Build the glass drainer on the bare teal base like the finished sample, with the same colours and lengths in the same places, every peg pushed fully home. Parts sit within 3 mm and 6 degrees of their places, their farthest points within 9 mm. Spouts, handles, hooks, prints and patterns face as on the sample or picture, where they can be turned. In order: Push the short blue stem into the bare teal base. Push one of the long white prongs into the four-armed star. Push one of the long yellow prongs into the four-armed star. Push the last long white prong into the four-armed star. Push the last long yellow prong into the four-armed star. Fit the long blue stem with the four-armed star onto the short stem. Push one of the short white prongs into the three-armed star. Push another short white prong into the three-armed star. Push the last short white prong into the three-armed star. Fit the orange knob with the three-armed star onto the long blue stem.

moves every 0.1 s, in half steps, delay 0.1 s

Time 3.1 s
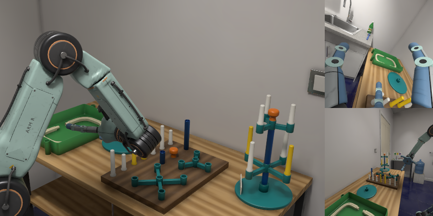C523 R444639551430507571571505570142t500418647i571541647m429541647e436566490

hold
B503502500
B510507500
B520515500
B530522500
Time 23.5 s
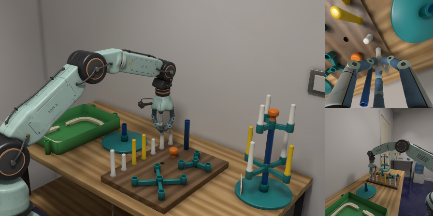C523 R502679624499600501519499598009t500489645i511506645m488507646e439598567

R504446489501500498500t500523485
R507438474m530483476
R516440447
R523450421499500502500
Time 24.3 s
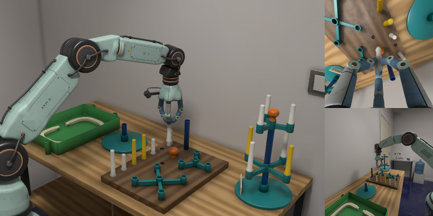C523 R510660596499600501518499598009t500489645i511506645m488506646e437583551

R530494400499500502500
R529496397499500502500
R530502396
R531508398499500502500
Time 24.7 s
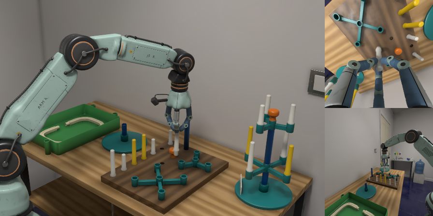C523 R517659574498600502518499598009t500489645i511506645m488506646e438579542

R527516410
R522522423497500501500
R514526450
R507526474
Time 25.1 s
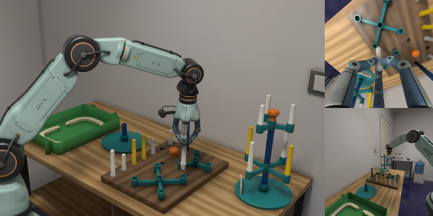C523 R521664558497600501518499598009t500489645i511506645m488506646e441579537

R504516493
hold
hold
hold
R498504499502500501500
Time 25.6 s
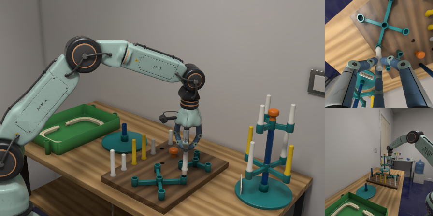C523 R522666557497600501518500598009t500489645i511506645m488506646e442580537

R496508498504500500500
R496510498
R498510499503500499500
R500512500
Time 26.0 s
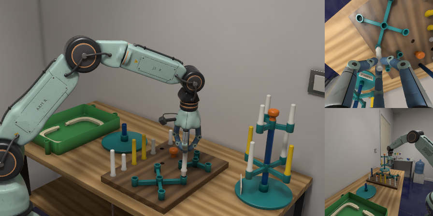C523 R521667556497600503518498598009t500489645i511506645m488506646e442579536

R500512500
R500510500
R500510500
R500514500
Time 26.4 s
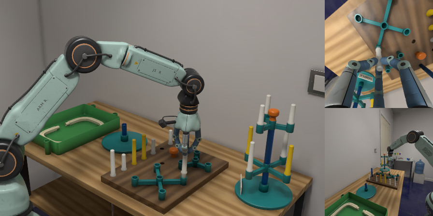C523 R521669556497600503518497598009t500489645i511506645m488507646e442580536

R500516500t500522486i471484477m531483475
R500518500
R500520500
R500520500
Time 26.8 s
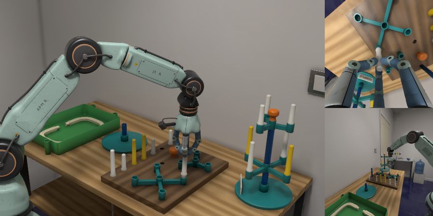C523 R521671556497600503518497598008t500489645i511506645m489507646e443580537

R500520500
R500520500
R500520500
R500520500
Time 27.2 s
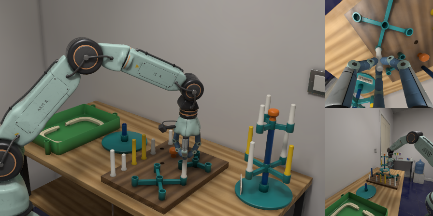C523 R521673556498600504518497598008t500490645i511506645m489507646e443581537

R500526500t500523485i471483477m530483476
R500530500
R498534499
R500502500
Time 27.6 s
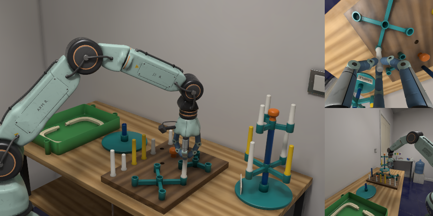C523 R521674556498600504518497598008t500490645i511507645m489507645e443581537

R502500501
hold
hold
hold
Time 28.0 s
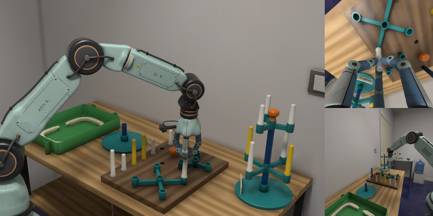C523 R522673557497600503518497598008t500490645i511506645m488507645e443581537

R500504500
R498504499t500512493i484491490m516490490
R498502499t500501500i499500500m501500500
Rt500498500i502501500m498501500
R500500500t500496500i503502500m497502500
R500490500t500490500i507504500m493504500
R500472500t500488501i509505501m492505500
